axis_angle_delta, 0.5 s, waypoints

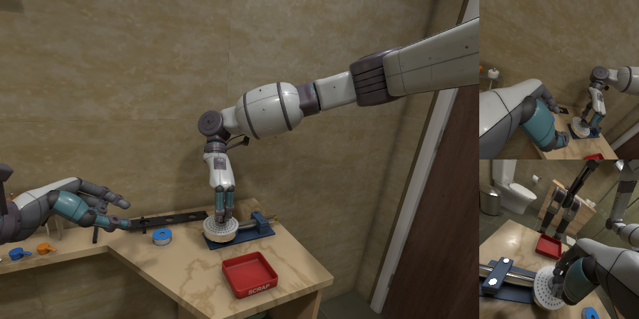R 624 -174 92, 1 2 -100, -90 43 0, 18, tips 22 39 153, 34 77 154, 9 78 154. L 578 92 194, -14 -86 -49, -98 18 -4, 29, tips 21 -24 153, 22 -92 154, 8 -54 93. Base. Camera 98 157 476, 76 -56 -33, -57 -82 6

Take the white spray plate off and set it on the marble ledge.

right position: 0.0 0.3 0.1; rotation: -0.03 0.01 1.00 51.8; gripper: 0.3; thumb: 0.1 1.9 -0.6; index: -0.2 -1.0 -0.3; middle: -0.1 -0.9 -0.3
left position: -0.1 0.0 -0.1; rotation: -0.85 0.48 0.22 0.1; gripper: 2.9; thumb: 0.0 0.1 0.0; index: 0.0 0.1 0.0; middle: 0.0 0.0 0.0
base: 0.0 0.0 0.0
